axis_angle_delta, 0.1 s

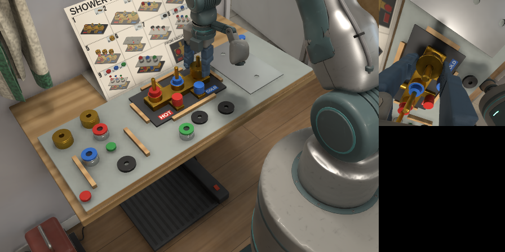R 551 -60 79, -1 -1 -100, -96 -28 1, 50. Camera -152 469 773, 57 -38 -73, -58 -81 -4

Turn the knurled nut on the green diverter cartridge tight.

position: 0.0 1.4 0.0; rotation: 0.02 0.00 -1.00 31.3; gripper: 3.9
